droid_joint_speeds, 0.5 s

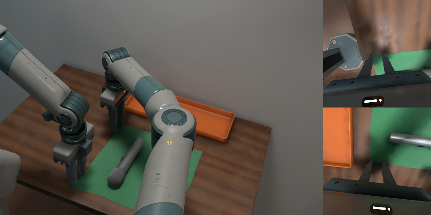R joints 90 -4 -94 48 -87 88 -34, 731 68 22, -1 -1 -100, -100 6 1, 34. L joints 121 17 -131 121 105 -50 173, 488 83 23, 0 0 -100, 100 -6 0, 34. Torso joints 580. Camera -109 -301 909, 73 19 -66, 32 -94 8

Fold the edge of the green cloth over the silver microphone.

[-0.02, 0.00, -0.01, -0.01, -0.01, -0.01, -0.01, 0.74, 0.03, -0.06, -0.09, -0.01, 0.03, 0.10, -0.02, 0.74, -0.002]
